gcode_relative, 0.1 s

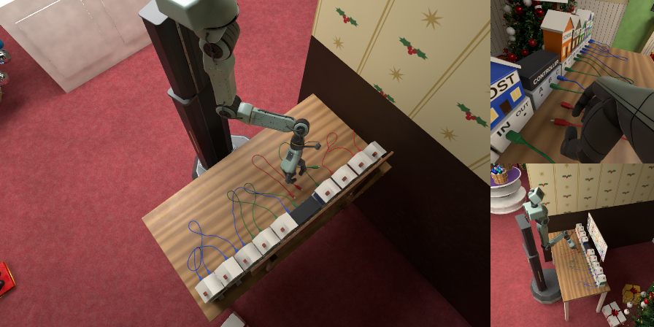R 490 -20 53, 45 -4 -89, -20 -98 -6, 10, tips 22 36 128, 24 78 131, 8 53 89, -13 49 80. Base. Camera 637 -549 1485, -26 28 -92, 80 60 -4

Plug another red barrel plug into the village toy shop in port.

G91 G1 X-6.1 Y-6.5 Z-0.8 A-0.7 B-0.3 C0.7 S10.3
